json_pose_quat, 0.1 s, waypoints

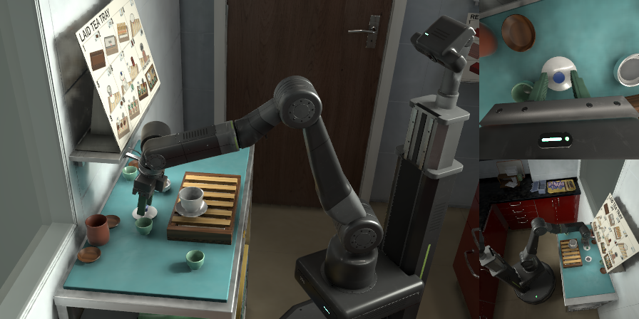R 583 -277 46, 16 -13 -98, -64 -77 0, 40. Base. Camera 884 890 927, -39 -76 -52, -90 44 2
{"arm": {"position": [0.583, -0.277, 0.046], "rotation": [0.035, 0.936, -0.337, 0.099], "gripper": 0.040}, "base": [0.000, 0.000, 0.000]}

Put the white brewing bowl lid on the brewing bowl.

{"arm": {"rotation": [0.036, 0.935, -0.337, 0.100], "gripper": 0.000}}
